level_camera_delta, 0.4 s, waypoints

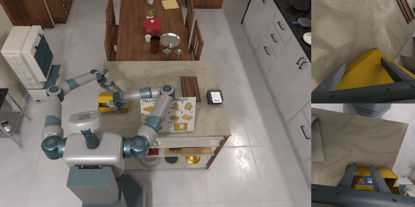R -245 1511 976, -11 98 19, -99 -11 -2, 45. L -284 1541 1195, 54 84 1, 78 -49 -40, 115. Base. Camera 1637, 3 82 57, 100 -3 0

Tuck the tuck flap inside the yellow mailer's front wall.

R471495499462495506500 L501513499500501501499 B500500500
